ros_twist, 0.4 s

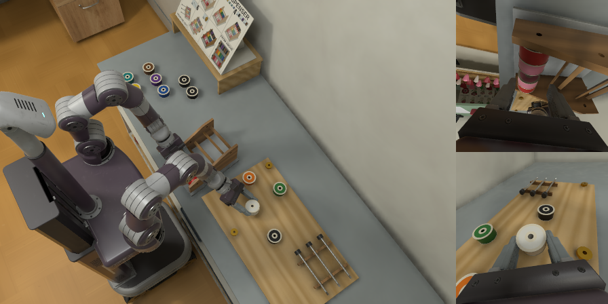R 454 -274 67, 41 -78 -48, -87 -50 7, 55. L 320 12 111, 18 -52 -84, 98 13 14, 64. Base. Camera 86 -603 1548, 26 35 -90, 83 -55 2

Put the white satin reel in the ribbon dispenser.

right_twist: {linear: {x: 0.004, y: 0.061, z: 0.085}, angular: {x: -1.26, y: 0.35, z: 1.13}}
right_gripper: {position: 0.046}
left_twist: {linear: {x: 0.028, y: 0.256, z: 0.070}, angular: {x: 0.89, y: -0.34, z: 0.06}}
left_gripper: {position: 0.069}
cmd_vel: {linear: {x: 0.000, y: 0.000}, angular: {z: 0.000}}
